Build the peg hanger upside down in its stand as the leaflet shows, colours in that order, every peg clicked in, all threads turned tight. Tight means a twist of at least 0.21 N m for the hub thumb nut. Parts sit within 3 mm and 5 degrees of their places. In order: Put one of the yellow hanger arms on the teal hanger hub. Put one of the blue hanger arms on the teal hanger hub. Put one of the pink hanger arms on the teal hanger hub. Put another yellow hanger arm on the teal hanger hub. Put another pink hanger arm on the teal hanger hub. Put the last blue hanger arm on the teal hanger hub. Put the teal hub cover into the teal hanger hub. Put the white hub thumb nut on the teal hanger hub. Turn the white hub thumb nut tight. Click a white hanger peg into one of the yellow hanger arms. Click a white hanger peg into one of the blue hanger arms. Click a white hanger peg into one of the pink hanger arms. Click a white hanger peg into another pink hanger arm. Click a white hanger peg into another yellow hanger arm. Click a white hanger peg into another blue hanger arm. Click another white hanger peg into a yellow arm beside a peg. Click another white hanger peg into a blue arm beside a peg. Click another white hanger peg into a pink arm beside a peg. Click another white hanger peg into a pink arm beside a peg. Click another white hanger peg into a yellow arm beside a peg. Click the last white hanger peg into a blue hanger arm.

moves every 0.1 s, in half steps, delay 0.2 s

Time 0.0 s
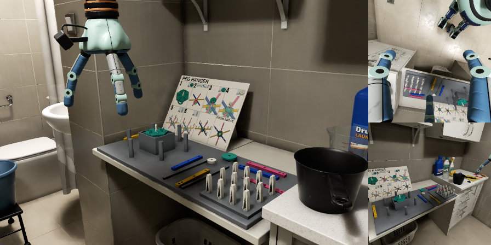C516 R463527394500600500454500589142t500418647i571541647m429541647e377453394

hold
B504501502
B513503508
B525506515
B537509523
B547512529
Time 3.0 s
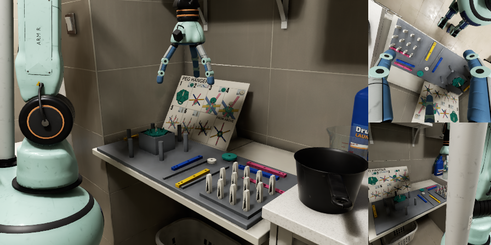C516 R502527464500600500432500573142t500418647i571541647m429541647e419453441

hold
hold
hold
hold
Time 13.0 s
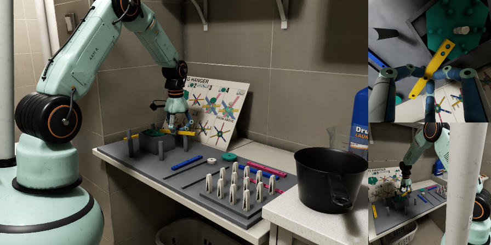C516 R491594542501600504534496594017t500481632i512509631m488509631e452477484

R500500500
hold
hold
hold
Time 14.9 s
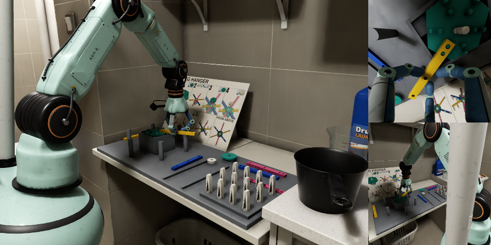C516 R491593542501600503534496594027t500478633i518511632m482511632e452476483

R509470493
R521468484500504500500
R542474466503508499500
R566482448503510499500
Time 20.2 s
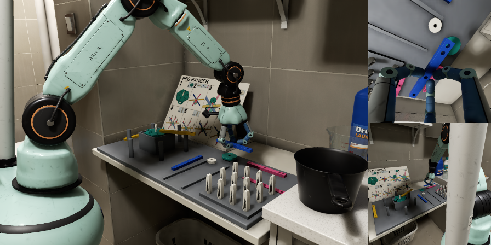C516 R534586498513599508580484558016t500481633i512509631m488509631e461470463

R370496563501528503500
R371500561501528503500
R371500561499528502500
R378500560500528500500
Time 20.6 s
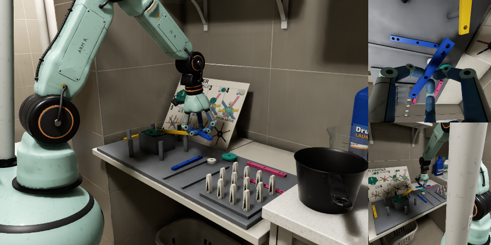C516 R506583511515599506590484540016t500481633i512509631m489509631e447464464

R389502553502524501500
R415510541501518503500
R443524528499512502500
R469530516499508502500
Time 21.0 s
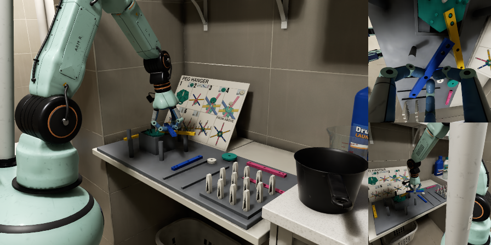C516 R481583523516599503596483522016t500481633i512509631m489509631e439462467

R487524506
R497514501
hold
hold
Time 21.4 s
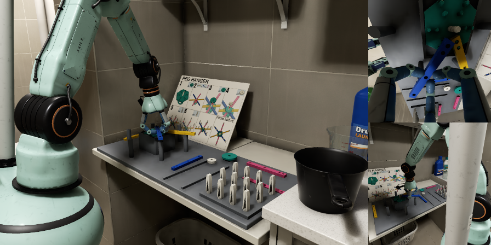C516 R475589526516599502597484517016t500481633i512509631m489509631e440464471

R500500500502500501500
hold
hold
hold
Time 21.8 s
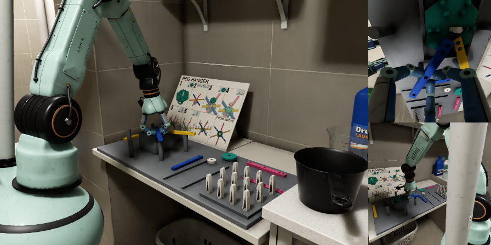C516 R475589526515599503597485517016t500481633i512509631m489509631e440464471

R502504501
R502506501
R500508500
R500510500
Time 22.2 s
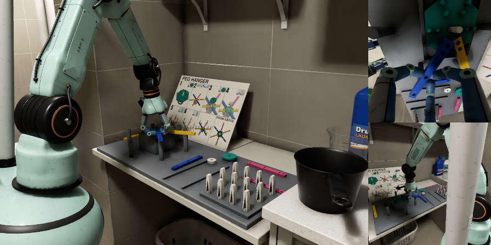C516 R475590526515599503597485517016t500481633i512509631m489509631e440464471

R500512500
R500512500
R500510500
R500510500
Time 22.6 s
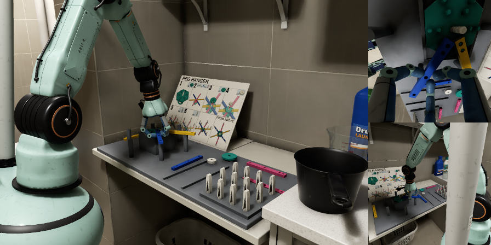C516 R475592526515599503597485517016t500481633i512509631m489509631e441465473

hold
R500500500
hold
hold
hold
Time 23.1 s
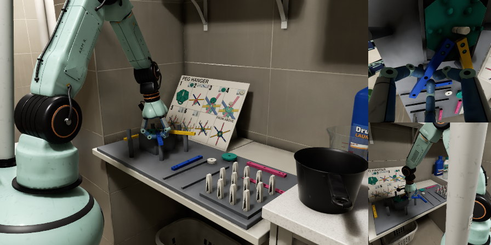C516 R475593526515599503597485517016t500481633i511509631m489509631e441465473

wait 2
Rt500503498i499498499m501498499
Rt500501500i500499500m500499500
Rt500499500i501501500m499501500
Rt500496500i503502500m497502500
Ri504502500m496502500
hold
Rt500500499i504501501m496501501
Rt500501500i504500501m496500501
Ri503500501m497500501
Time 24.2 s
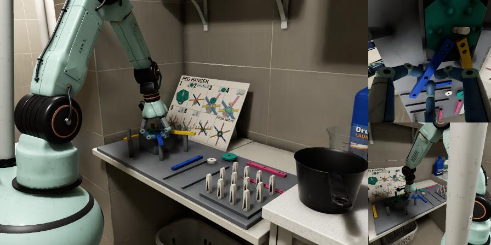C516 R475593526515599503597485517024t500477633i515511631m485511631e441465473

R500498500i502500501m498500501
hold
R500494500i501500501m499500501
R500488500
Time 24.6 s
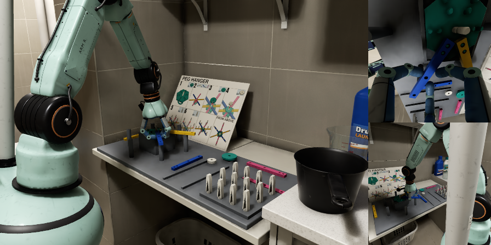C516 R475593526515599503597485517027t500478633i518511632m482511632e441465473

R500480500
R503474499
R512470491500498500500
R524466481499494502500
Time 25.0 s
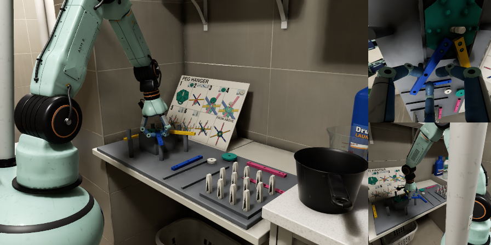C516 R475589526515599503597484517027t500478633i519511633m482511632e440464471

R545472465499490504500
R567480452498488506500
R587490438498484506500
R599498428497482508500
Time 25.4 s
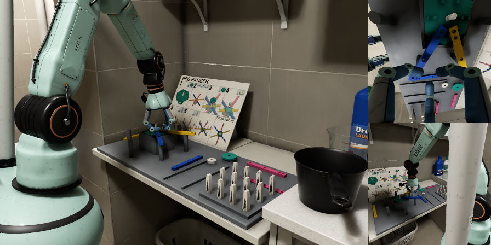C516 R482583520513599503596486523027t500478633i519511633m482511632e441462465

R602502425497480508500
R603500423495480507500
R603500423496480505500
R602502425496480505500
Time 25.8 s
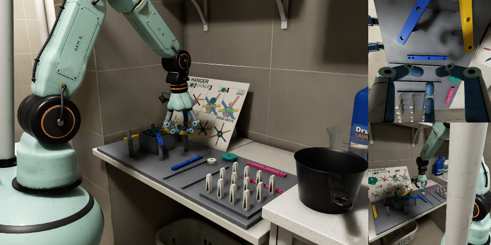C516 R503582505507600503593493536027t500478633i519511633m482511632e449464461

R603502423495480507500
R603500423495480507500
R603500423494480504500
R600506426494480504500
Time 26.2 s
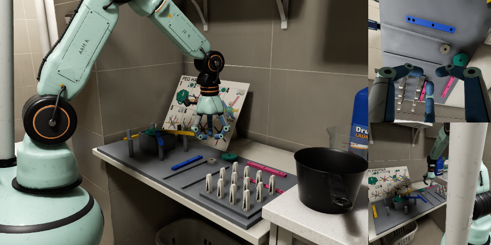C516 R526582488501600501587499550027t500478633i519511633m482511632e463470459

R596520429494480504500
R590538435494482504500
R570564449495486502500
R550582463496490500500
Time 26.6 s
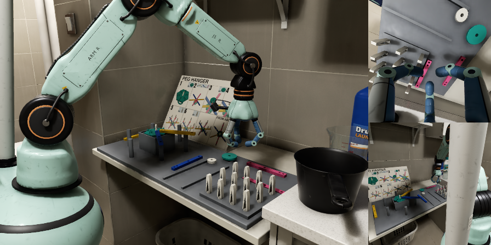C516 R547585472496600498578504562027t500478633i519511633m482511632e478481455

R527578480
R511564493
R503544499
R500524500500500500500
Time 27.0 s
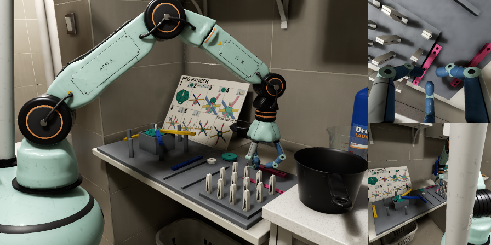C516 R556601464495600495574507567027t500478633i519511633m482511632e488492455

R500512500
hold
R499500502
hold
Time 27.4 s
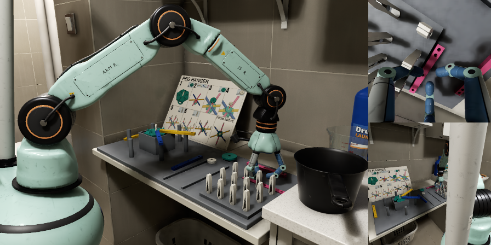C516 R557606464494600495574507567027t500478633i519511633m482511632e490494455

hold
hold
R498508499
R498518499
R498520499
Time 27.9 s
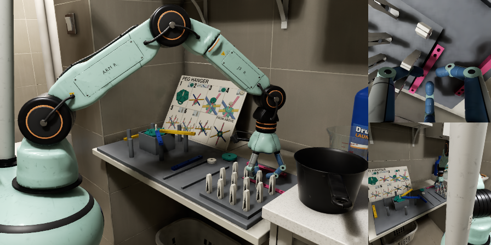C516 R557606464495600495574507567027t500478633i519511633m482511632e490494455

R500516500
R500510500
R502506501
R505504504
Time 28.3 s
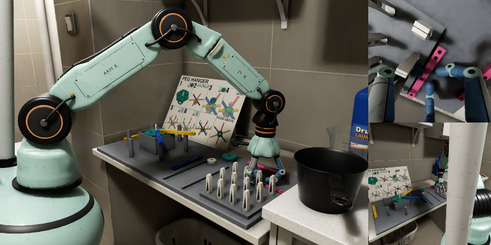C516 R556610464495600495574507567027t500478633i519511633m482511632e491496455

R508504507
R510504508
R509504510
R509504510
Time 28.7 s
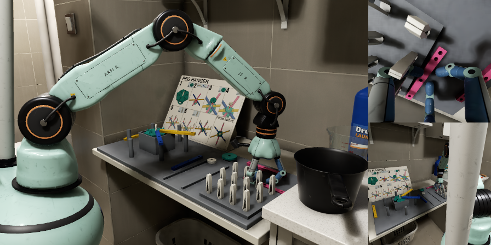C516 R557611465495600495574507566027t500478633i519511633m482511632e492498456

R511504510
R512504509
R510504508
R506502507
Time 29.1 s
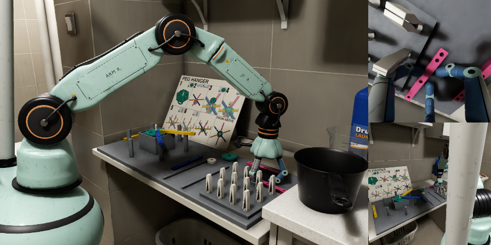C516 R560611467494600495574507567027t500478633i519511633m482511632e493500457

hold
R500500500
hold
Rt500505500i496497500m504497500
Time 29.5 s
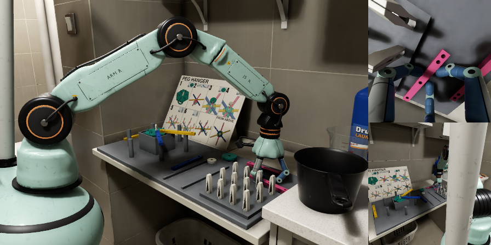C516 R561612468495600495574507567028t500478633i519511633m482511632e493501457

hold
Rt500501500i495497500
Rt500499499i495497499
Rt500502499i498498498m502499499
Rt500505497i497497497m504498497
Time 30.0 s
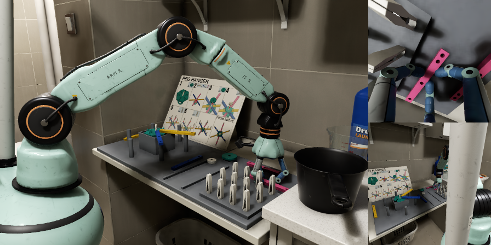C516 R561612468495600495574507566022t500480633i516510634m485509633e493501457

Rt500506497m504497497
R500494500
R500484500i496497497m503497498
R500472500
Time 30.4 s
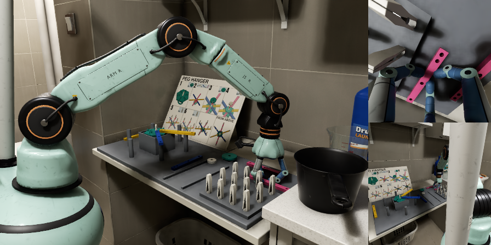C516 R561612468495600495574507566019t500481632i514509632m487509632e493501457

R499458502500498500500
R491428512500494500500
R478404524500488500500
R459400549500476500500i499496499
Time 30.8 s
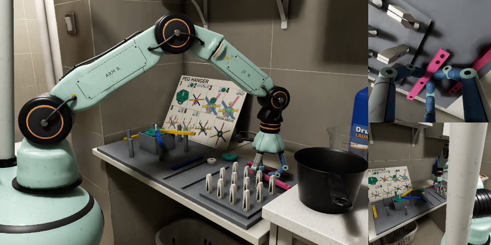C516 R560604469495600495574507567017t500481632i512509631m488509631e490495457

R440412572500466500500
R422444591500458500500
R413472602502452501500
R410492606502450501500
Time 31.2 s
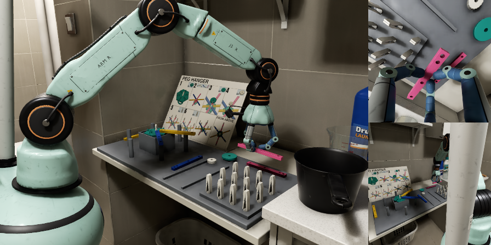C516 R550584481497600495559506581017t500481632i512509632m488509631e476481461

R410498606502448501500
R409500607502448501500m501496498
R412500606504450501500
R409500607504450501500
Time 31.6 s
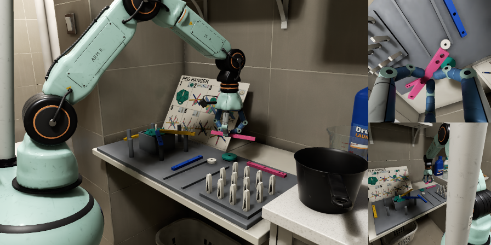C516 R531582504500600495524505597017t500481632i512509632m488509631e465476469

R410500606504450501500
R410500606504448501500
R410500606502450501500i498497498m502497499
R410500606501450503500
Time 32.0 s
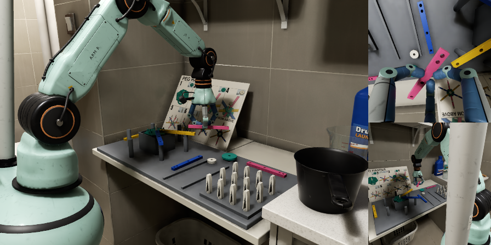C516 R511582527501600496486504599017t500481632i512509632m488509631e457475478

R413502604503450503500
R421504594504454501500
R432508581504462501500
R451522557501472503500
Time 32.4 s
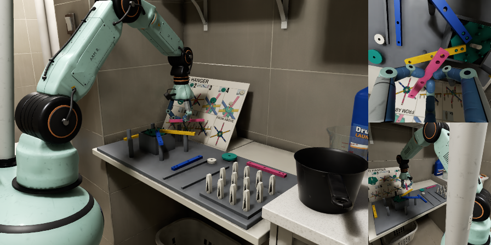C516 R492582550501600498450503587016t500481632i512509632m489509632e451479488

R471534534502484501500
R487532517502492501500
R497522503
hold
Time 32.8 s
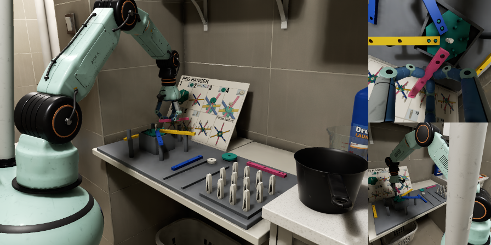C516 R482588561501600498435502576016t500481632i512509632m489509632e449483494

hold
R502500501
hold
hold
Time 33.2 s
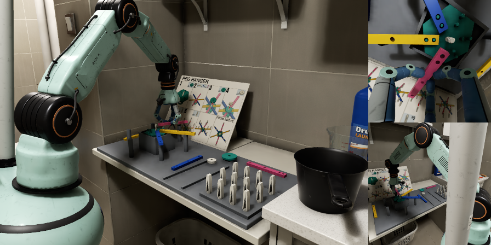C516 R482590561501600499435502576016t500481632i512509632m489509632e449484494

hold
R498502499505500498500
R498506499514502490500
R499508497514502490500
R499510497508500495500
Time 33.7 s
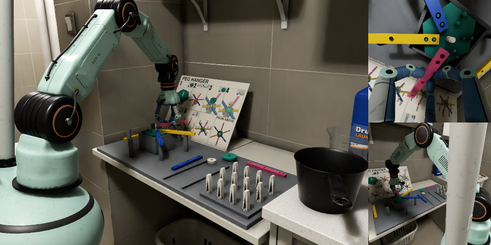C516 R483590562504600504435500576016t500481632i512509632m489509632e448482493

R500510500
R500510500
R500510500
R500510500
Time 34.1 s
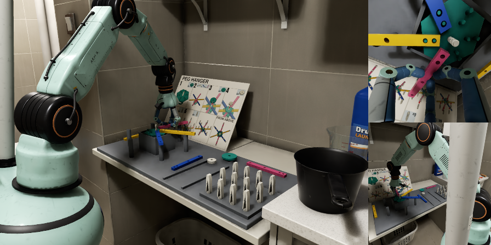C516 R482592561507600507435499576016t500481632i512509631m489509632e448481492

R500508500
R500498500
hold
hold
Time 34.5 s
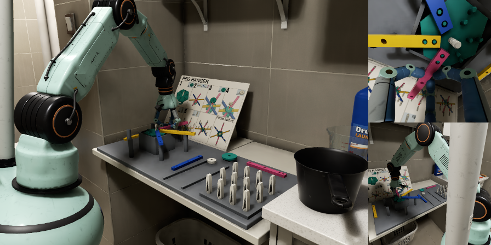C516 R482593561507600507435499576016t500481632i512509631m489509631e448481492

hold
R500500500
hold
Rt500502499i499498499m500498499
Rt500501500i500499500m500499500
Rt500498500i502501500m498501500
Rt500496500i504502500m496502500
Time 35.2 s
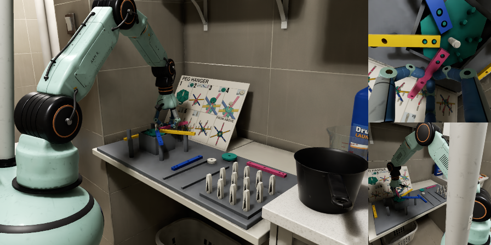C516 R482593561507600507435499576016t500481632i512509631m489509631e448481492

hold
hold
Rt500501500i503501501m496501501
Ri503500501m496501501
